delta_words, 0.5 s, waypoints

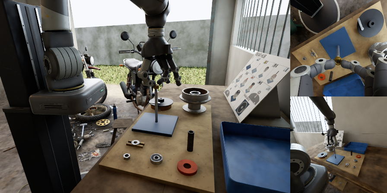R 39 175 636, 0 100 0, 77 0 63, 13, tips 0 -20 158, 30 95 176, 0 16 160, -30 96 176. Camera 361, -1 33 94, 100 3 0

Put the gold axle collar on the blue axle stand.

R down 62 near 3 tipnear 16 cw 30 tipright 7 close 13t500506497m500493496r500500500
